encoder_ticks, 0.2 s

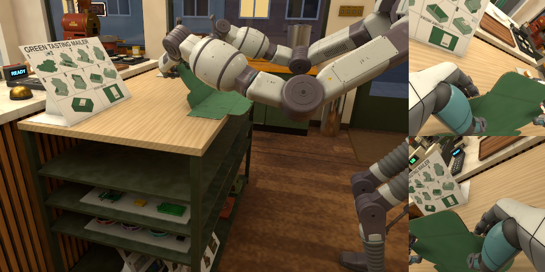R joints 80 23 -25 69 74 -74 49, 926 -103 1017, -21 87 -46, 91 0 -40, 33, tips 21 31 153, 30 84 155, 5 85 154. L joints 79 24 -25 69 75 -74 49, 923 111 1013, -20 -87 -44, -91 0 41, 35, tips 21 -31 153, 30 -85 154, 6 -86 154. Torso joints 446. Base. Camera 469 1294 1240, 26 -88 -39, -96 -29 1
2955,2312,1761,2832,2888,1201,2607,33,21,31,153,30,84,155,5,85,154,2948,2324,1759,2837,2903,1206,2610,35,21,-31,153,30,-85,154,6,-86,154,446,0,0,2048

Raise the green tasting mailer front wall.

2952,2334,1777,2827,2907,1185,2584,40,21,28,153,30,88,154,5,88,154,2949,2338,1770,2824,2916,1196,2588,40,21,-28,153,29,-88,154,6,-89,154,446,0,0,2048
